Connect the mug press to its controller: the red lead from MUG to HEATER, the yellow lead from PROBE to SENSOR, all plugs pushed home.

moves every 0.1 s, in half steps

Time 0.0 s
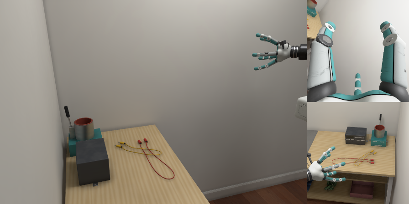C521 R631557586416507554553496584158t500410647i585472647m553573647r447573647l415472647e685467497

R502498499
Rt500508503i496502502m498497502r503497502l504502502
Rt500537510i482508507m488484507r512485507l518508507
Rt500569507i461516510m475467510r526467510l538517510
Rt500590489i451520507m468457507r533458507l549522507
Rt500576476i455517502m471461502r530462502l545519502
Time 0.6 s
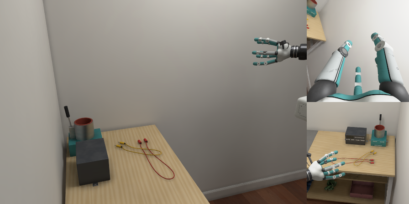C521 R631557586416507554553496584073t500478655i553486657m532545656r469545657l446487657e685467497

Rt500544479i472510499m482476499r519477499l528512499
Ri493503500m495494500r505494500l508504499
Rt500505496i498501499m499499499r501498499l502501499
Rt500496503i494500491m497496492r502495492l505499492
Rt500490507i488500473m495492474r505490474l507497475
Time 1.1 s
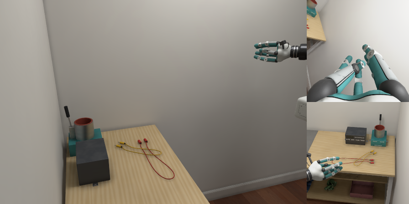C521 R631557586416507554553496584033t500521634i526496654m515522654r487522654l474498654e685467497

Rt500480512i497497459m500498459r499497459l502495459
Ri505496465m503504464r496503464l496494465
Rt500486508i510496479m503507476r497507475l493495478
Rt500494503m503505493r497505493
Rm502503497r498503497l497499497
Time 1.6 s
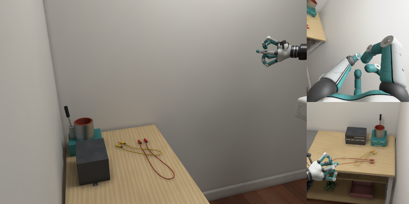C521 R631557586416507554553496584019t500502646i524492610m515521610r485520610l476492610e685467497

Ri500500499m501501498r499501498l500500499
Rt500513487i493502502l506502502
Rt500518484
Rt500516483i493502502l507502502
Rt500512482i493502502l507502502
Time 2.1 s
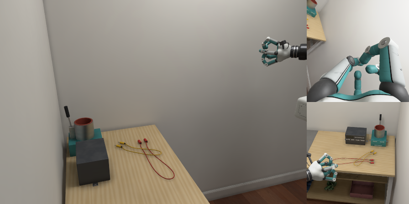C521 R631557586416507554553496584031t500517631i519494612m516522609r484521608l481493612e685467497

Rt500508484i493502501l507502502
Rt500506484i493502501l507503501
Rt500504483i493502501l507503501
Rt500503485i493502501l507502501
Ri493502501l507502501
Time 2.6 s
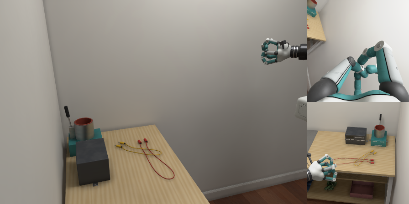C521 R631557586416507554553496584038t500527604i511497616m516522608r484521608l489497616e685467497

Ri493502500l507502500
Rt500500499i493502500l507502500
Ri493502500l507502500
Ri492502500l508502500
Ri492501500l508501500
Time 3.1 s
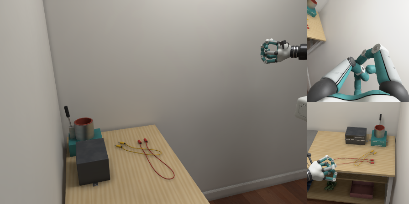C521 R631557586416507554553496584039t500528600i507499622m516522608r484521608l493499621e685467497

Ri492501500l508501500
R504498499i494500501l507501501
Ri495500501l505500501
R503498497i496500502l504500502
Ri497499502l503500503
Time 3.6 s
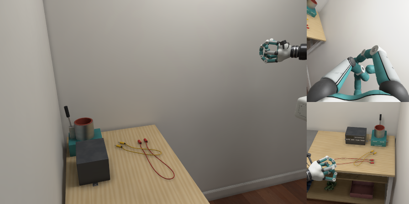C521 R632556586416507554553496584039t500528600i506500630m516522608r484521608l494499629e685467497

Ri498499503l502499503
Ri499499503l501499503
Ri499499503l500499504 B502499504
Ri500499503l499499504 B505496511
Ri501499504l498499504 B509493519
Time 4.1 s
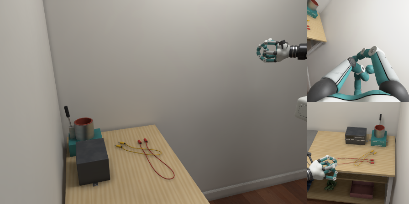C521 R629556586415507552551496586039t500528600i508498638m516522608r484521608l493498637e685467498

Ri502499504l497499504 B512491527
Ri503499504l497499504 B515489534
Ri504499504l497499504 B518487540
Ri504499504l497499504 B522486546
Ri504499504l496499504 B525484553
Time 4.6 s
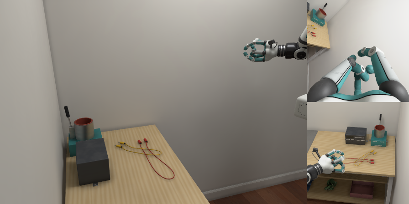C521 R612556587408507538538496592039t500528600i513496644m516522608r484521608l488496644e681467507

Ri503499503l496499503 B527482559
B529480563
B531479568
B534478572
B535477575
